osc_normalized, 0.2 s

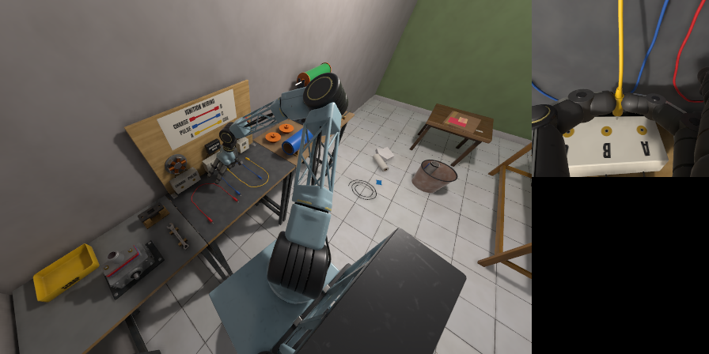R 723 -122 59, 18 14 -97, -21 97 10, 5, tips 0 -17 157, 30 98 175, 0 11 159, -30 106 172. Base. Camera 1 155 829, 52 -41 -75, -62 -78 0

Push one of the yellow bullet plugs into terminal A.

[-0.023, 0.079, 0.022, 0.270, 0.094, -0.015, 1.00, 0.000, 0.025, -0.019, 0.000, 0.000, 0.000, 0.000, -0.041, -0.031, 0.000, 0.000, 0.000, 0.000, 0.000, 0.000]
